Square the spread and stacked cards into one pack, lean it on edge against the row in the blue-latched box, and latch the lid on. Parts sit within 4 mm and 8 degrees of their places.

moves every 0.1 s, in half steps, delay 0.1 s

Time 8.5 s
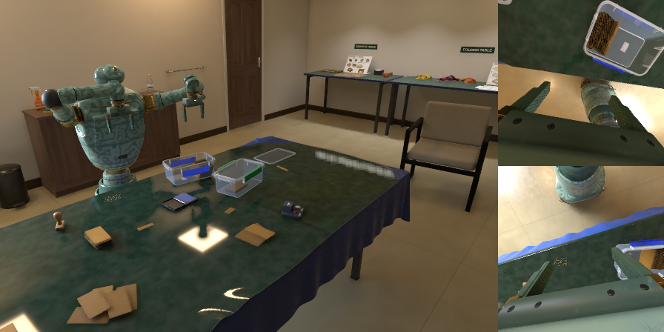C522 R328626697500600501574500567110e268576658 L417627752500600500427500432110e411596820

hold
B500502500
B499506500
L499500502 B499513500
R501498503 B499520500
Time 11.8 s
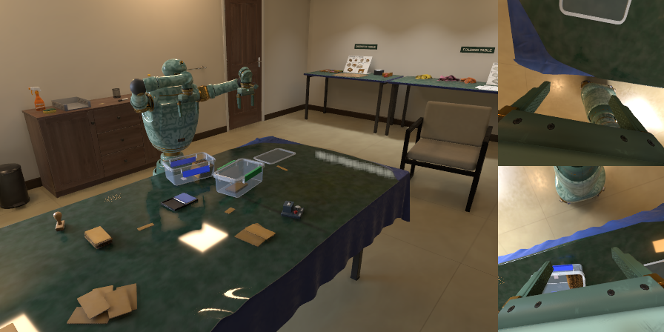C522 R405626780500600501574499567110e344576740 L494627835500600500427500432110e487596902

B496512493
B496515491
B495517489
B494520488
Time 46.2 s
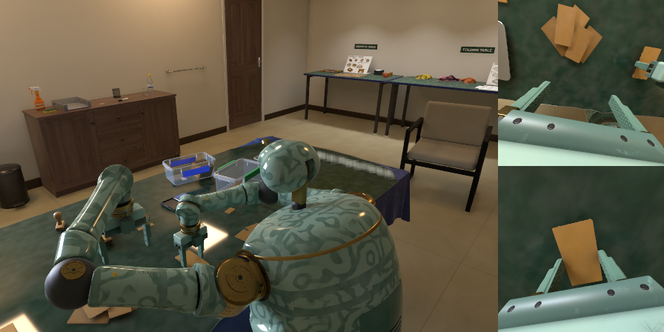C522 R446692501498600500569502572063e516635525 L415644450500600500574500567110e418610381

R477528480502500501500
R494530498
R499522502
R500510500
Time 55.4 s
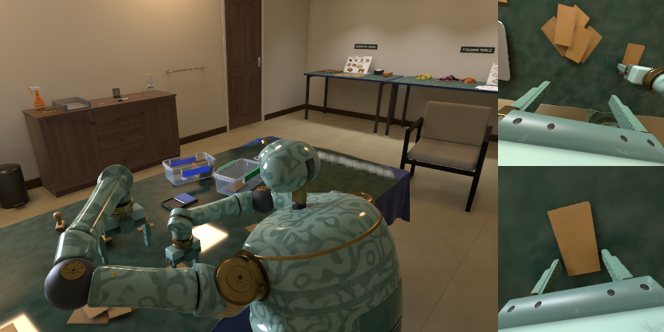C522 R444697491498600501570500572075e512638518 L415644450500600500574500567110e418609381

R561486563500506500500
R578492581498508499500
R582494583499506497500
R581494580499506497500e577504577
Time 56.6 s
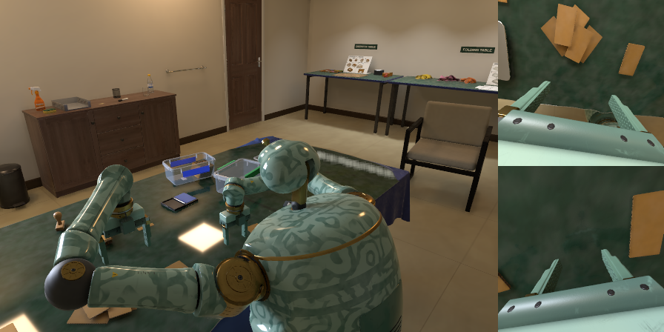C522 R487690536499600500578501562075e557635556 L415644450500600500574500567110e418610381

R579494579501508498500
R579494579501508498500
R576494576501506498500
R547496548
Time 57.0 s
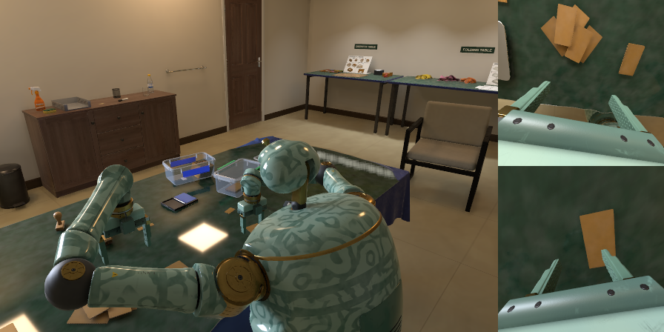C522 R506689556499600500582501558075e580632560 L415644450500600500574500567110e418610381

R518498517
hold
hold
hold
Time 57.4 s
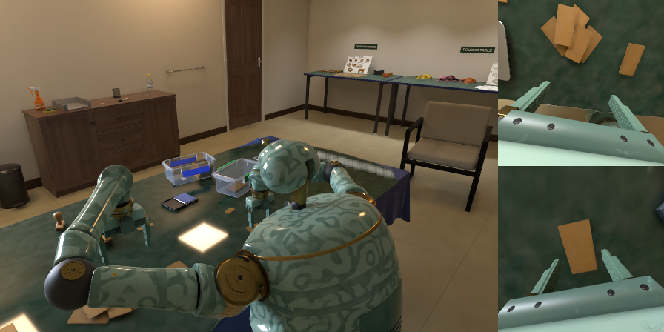C522 R509689560500600500582500557075e582632560 L415644450500600500574500567110e418610381

R501526498500502500500
R499550497
R499552497500502500500
R499534497500502500500
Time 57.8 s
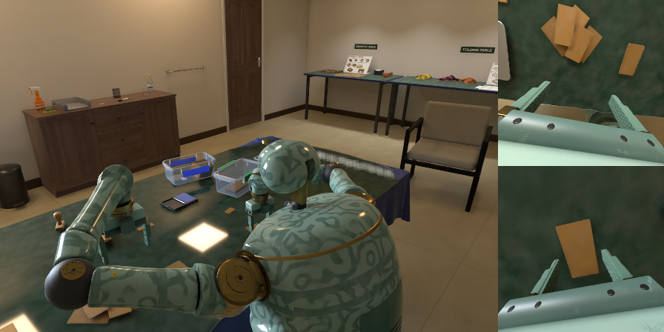C522 R509694559500600500582500557075e582635560 L415644450500600500574500567110e418610381

hold
R501504498
hold
hold
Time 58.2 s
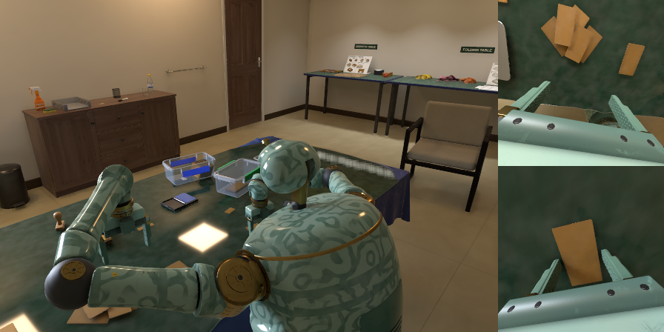C522 R509699559500600500583500556075e581637560 L415644450500600500574500567110e418610381

R501500498
R500498500
hold
hold
R501498498500500500483
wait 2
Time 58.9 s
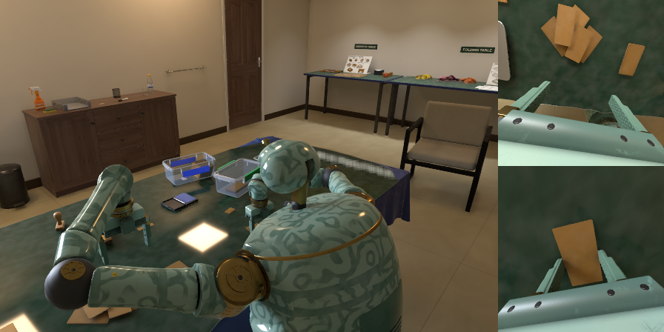C522 R509699559500600500583500556063e581637560 L415644450500600500574500567110e418610381

hold
R500498500500500500495
hold
hold
hold
R503500499
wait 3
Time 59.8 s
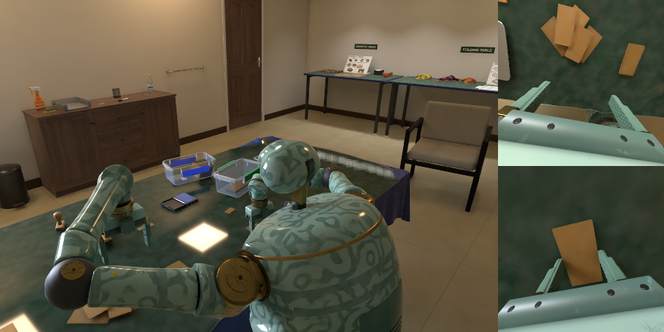C522 R509699559500600500583500556063e581637560 L415644450500600500574500567110e418610381

R500484500
R494470494
R467474468500496500500
R434488440500494500500
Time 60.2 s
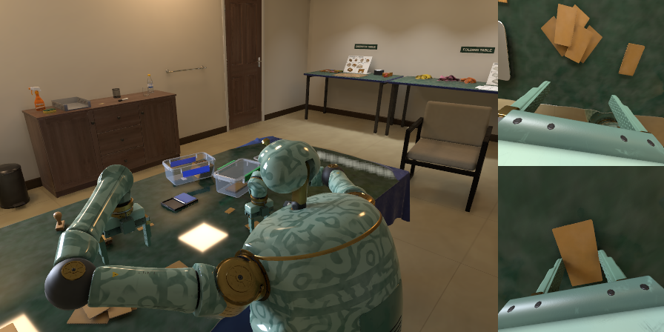C522 R508695558500600500583500556063e581636560 L415644450500600500574500567110e418610381

R418496426502494501500
R415496421502494501500
R417494421499492502500
R418494424499492502500
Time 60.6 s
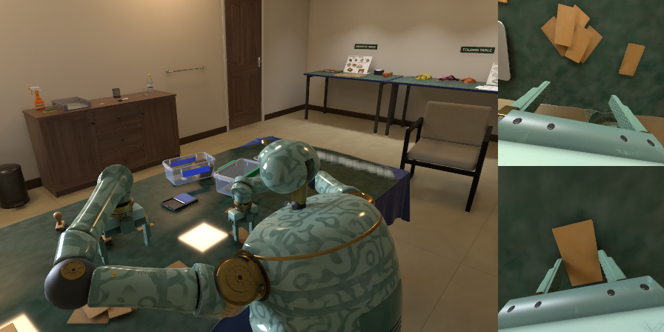C522 R489694541501600500579500561063e559636557 L415644450500600500574500567110e418610381

R416496423499492502500
R416496423501494503500
R417496421501494503500
R416496423501492503500
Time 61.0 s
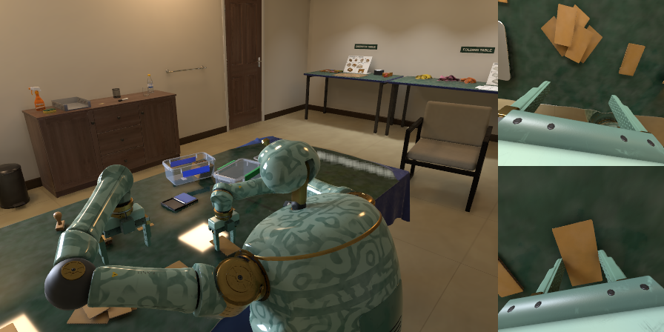C522 R471693524500600500576500565063e539636548 L415644450500600500574500567110e418610381

R416496423499492502500
R418496424499492502500
R418496424501492503500
R418496424501494503500
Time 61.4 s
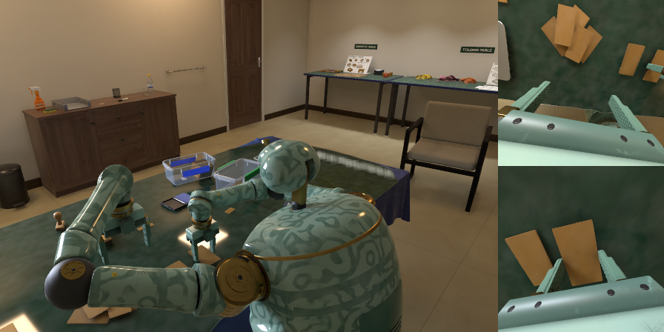C522 R456693510500600500573500568063e526635537 L415644450500600500574500567110e418610381

R421500427501494503500
R432506439501494503500
R458518462
R485526489
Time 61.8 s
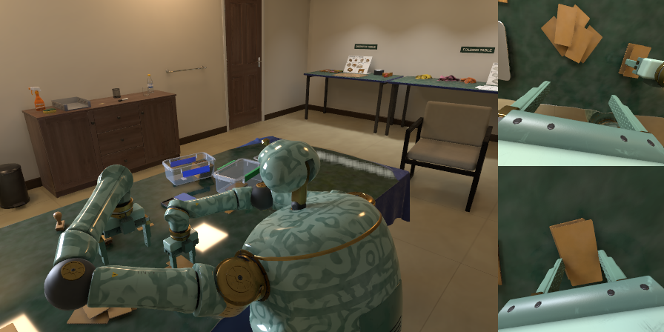C522 R440694496500600501570500572063e511635517 L415644450500600500574500567110e418609381

R499520502
hold
hold
hold
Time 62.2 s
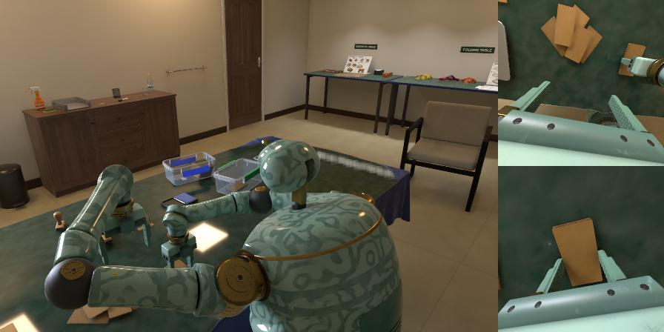C522 R440697495499600501570500572063e510637514 L415644450500600500574500567110e418610381

R500500500500500500517 L471538509500500500465
L441576518
R500500500 L425594521
R502494501 L425594521
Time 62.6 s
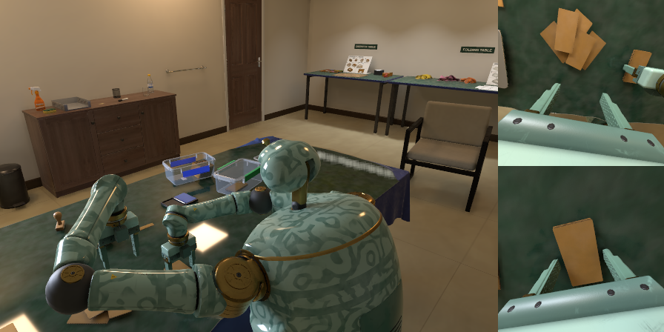C522 R440697495499600501570500572080e510637514 L405657453501600499574500567075e416616383

R503474499 L427592522
R508452503 L427594522
R534446524e525476551 L425594521
R567448550 L430588521
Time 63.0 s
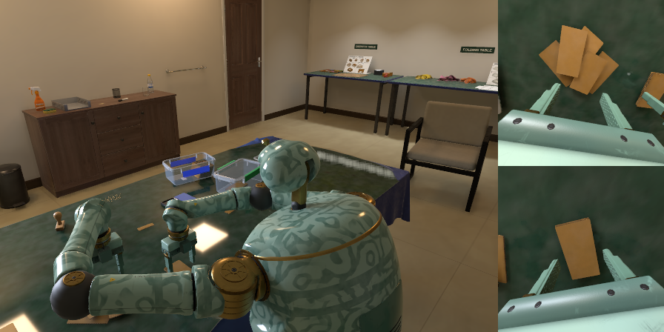C522 R441691496499600501570500572080e510634516 L391675456501600499574500567075e414623388

R586452563 L458556513
R590452564499500497500 L484520505
R591452561 L498500499503498503500
R590452560
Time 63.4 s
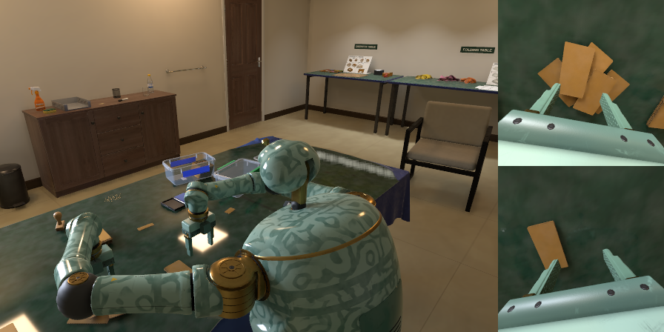C522 R458681509499600501570500572080e523629535 L383684458501600499574500567075e413628393

R588454564
R588452564
R589452562499500497500
R590452560e588478540
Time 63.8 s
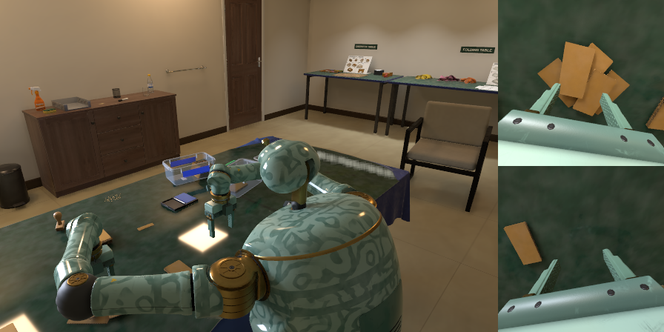C522 R476671522499600501570500572080e541623549 L383685459500600500574500567075e413628393

R589452562499500497500
R588452564
R588452564
R582456557
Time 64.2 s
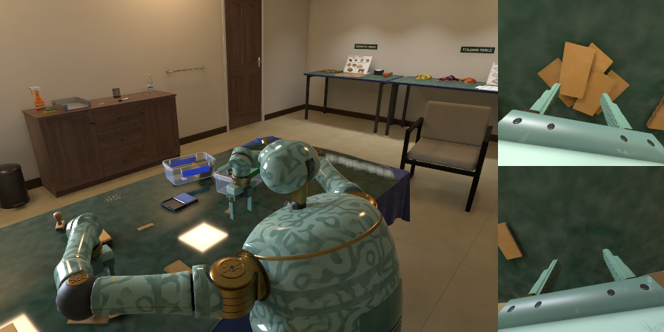C522 R494661535499600500570501572080e561618556 L384685459500600500574500567075e413628393

R554472535499500497500
R521490513
hold
hold
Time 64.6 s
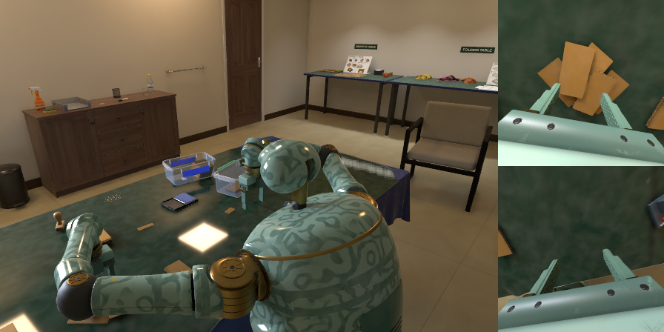C522 R503656542500600500570501572080e573615558 L383685458500600500574500568075e413628393

hold
hold
L500496500
hold
hold
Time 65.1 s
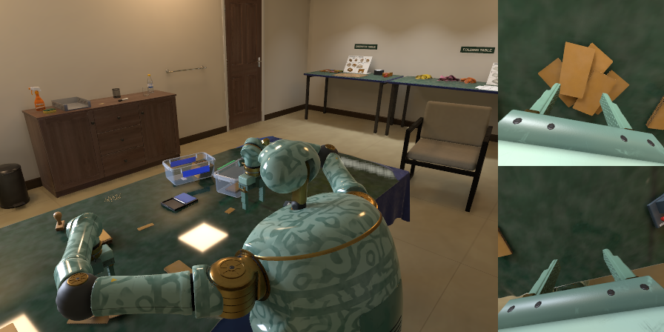C522 R503656542500600500570500572080e573614558 L383684459500600500574500567075e413628393

L503498499
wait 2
L484514509501500498500
L466532518
L460540524503500499500
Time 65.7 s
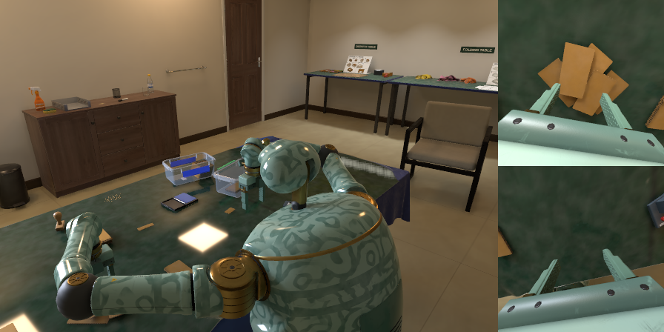C522 R503656542500600500570500572080e573614558 L382685459500600500574500568075e412628394

L460538524503500499500
L458536524503500499500
L461538523
L474532514502500501500
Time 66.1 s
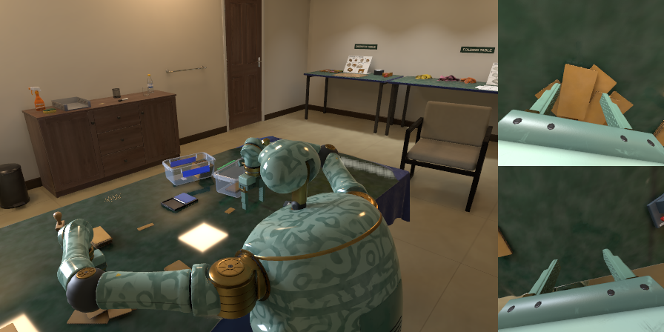C522 R503656542500600500570500572080e573614558 L374693464503600501574497568075e412633404

L489522509
L497510503
hold
hold
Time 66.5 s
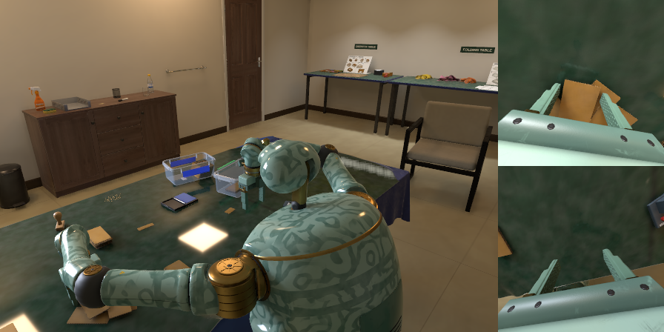C522 R503656542500600500570500572080e573614558 L370699466503600502574497568075e413636409

L501498498500500500483
hold
hold
hold
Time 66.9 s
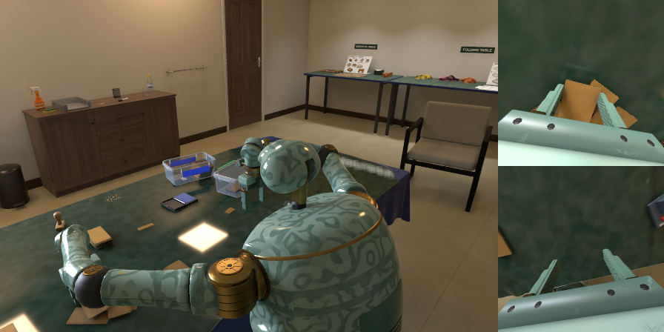C522 R503656542500600500570500572080e573614558 L370699466503600502574497567063e413636409

hold
L500500500500500500494
hold
hold
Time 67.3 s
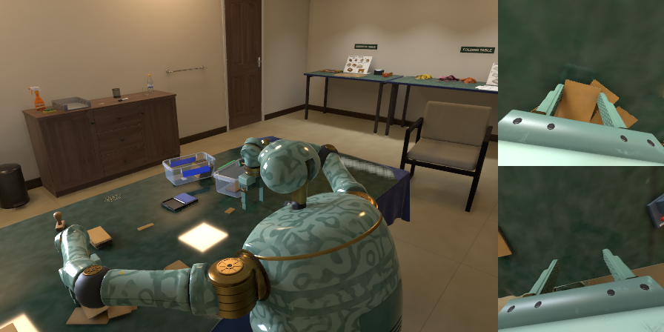C522 R503656542500600500570500572080e573614558 L370699466503600502574497568063e413636409

hold
hold
L501484498
L508470503
L543472523501500503500e498480489
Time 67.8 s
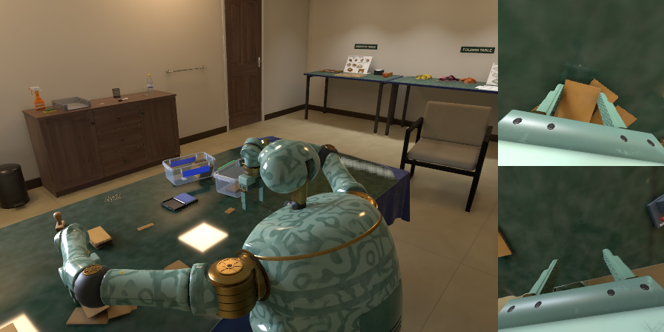C522 R503656542500600500570500572080e573614558 L370697466503600502574497568063e413635409

L580486544501498503500e499482491
L600494553501498503500
L602496554
L602496556500498500500
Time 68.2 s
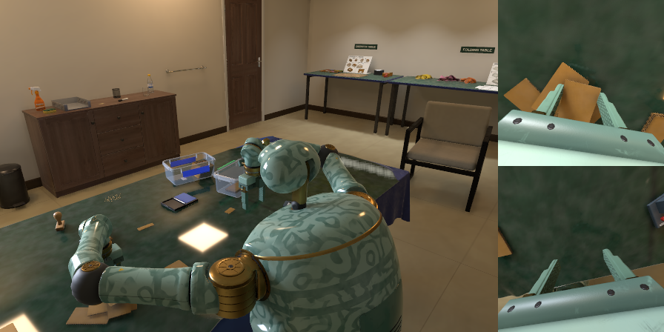C522 R503656542500600500570500572080e573614558 L386694476500600503573498568063e412632407

L603496558499496502500
L603494556501496503500
L602494556
L602494556501498503500
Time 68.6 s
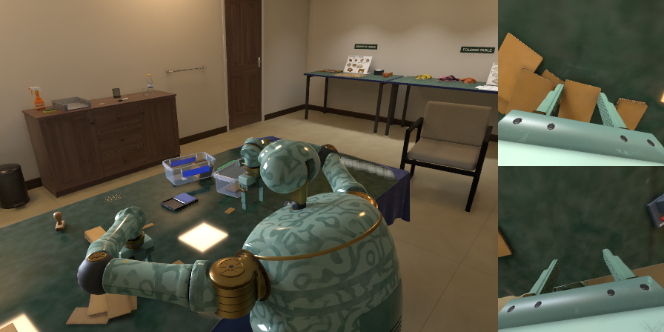C522 R503656542500600500570500572080e573614558 L408693488498600503571499570063e413630414

L600496555
L597500552501498503500
R501498498 L586506546
L552518528
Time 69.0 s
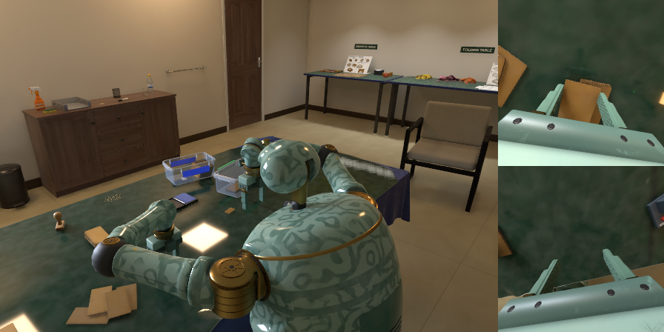C522 R503656542500600500570500572080e573614558 L428693499496600503570501571063e416629426

L520526511
L501520498
hold
hold
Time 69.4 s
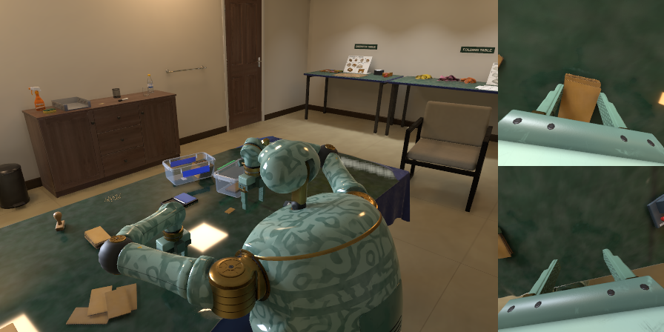C522 R503656541500600500570500572080e573614558 L432697502496600503570500571063e418630431

hold
hold
L500500500500500500512
hold
L498498499
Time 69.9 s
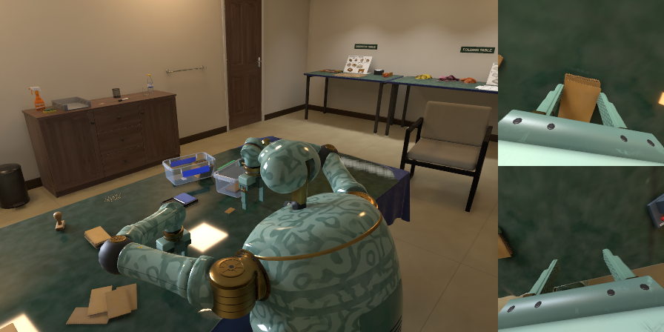C522 R503656541500600500570500572080e573614558 L432697502496600503570501571075e418630431

L499496497
L499482497
L496468494
L473472468500506500500
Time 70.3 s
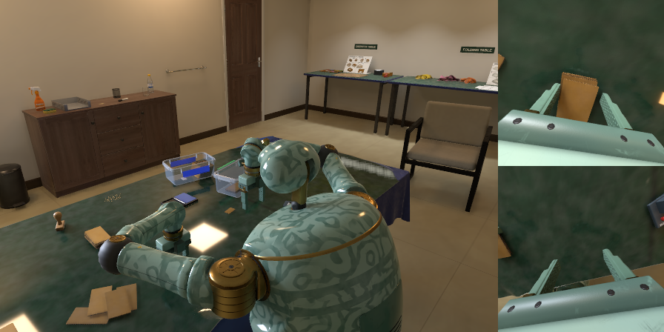C522 R503656542500600500570500572080e573614558 L432695502496600503570500571075e418629430

L448484436498512499500
L432490420499516497500
L431490417497518497500
L433490418496518499500
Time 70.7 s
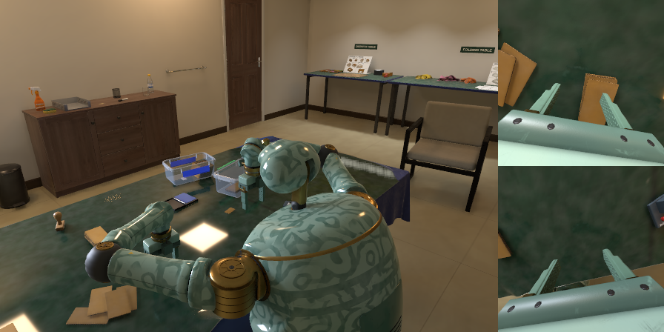C522 R503656541500600500570500572080e573614558 L423692491497600503575500566075e414628418

L434490421496516499500
L432490420496516499500
L432490420496516499500
L433490418496516499500
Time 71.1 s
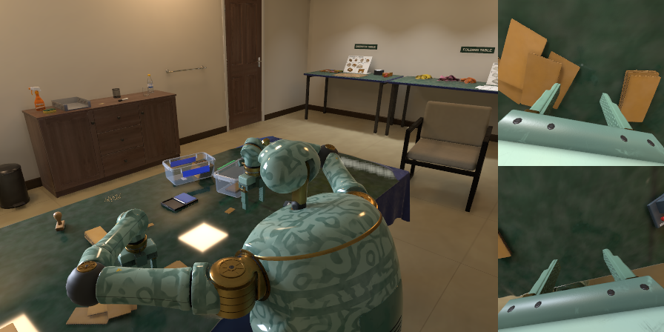C522 R503656542500600500570500572080e573614558 L408690474499600502583500556075e412629401

L437492424497514497500
L461494453498508499500
L485498482
hold
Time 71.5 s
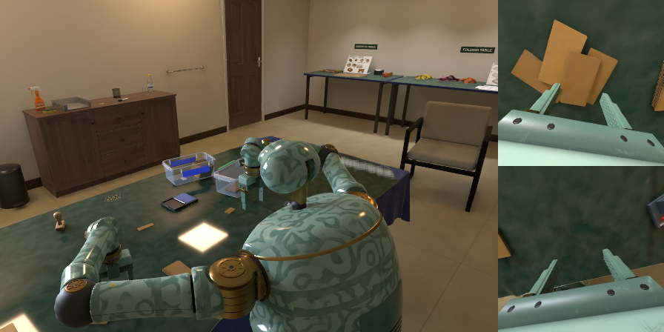C522 R503656541500600500570500572080e573614558 L396688459501600500588499547075e413630389

L502500501500500500500
hold
hold
hold
L497526503496502505500e499502510
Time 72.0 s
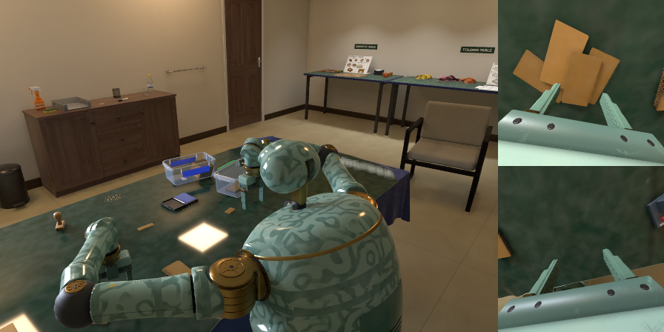C522 R503656542500600500570500572080e573614558 L396688459500600500588500547075e413630389

L494550506495504509500e498510518
L496550507497504508500
L499534504
L500516500499500502500
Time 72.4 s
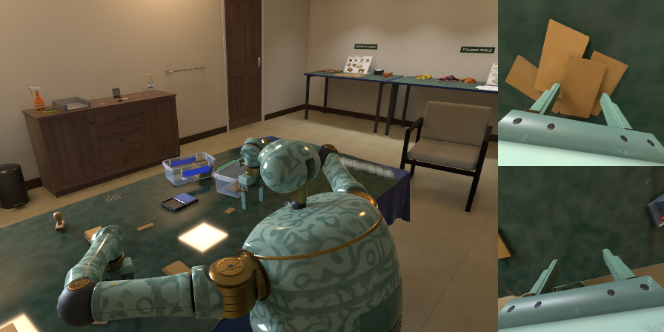C522 R503656542500600500570500572080e573614558 L395697460496600497589505545075e413632392

L501504498499500502500
hold
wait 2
L500498500
hold
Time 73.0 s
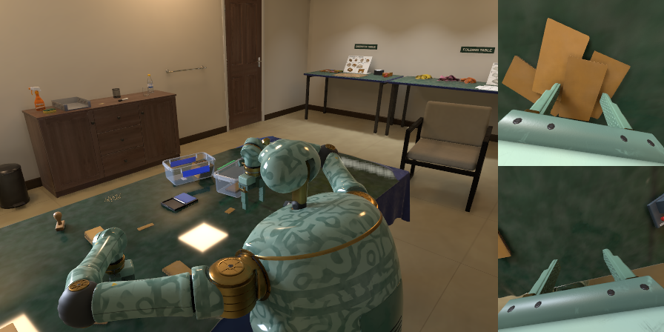C522 R503656541500600500570500572080e573614558 L395698460495600497589505545075e413632392

hold
hold
L501498498500500500483
hold
hold
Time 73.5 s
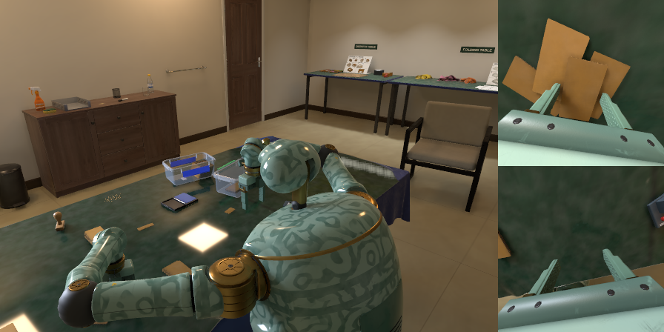C522 R503656542500600500570500572080e573614558 L395698460495600497589506545070e413632392

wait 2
L502500501500500500495
hold
L501498498
L501498498
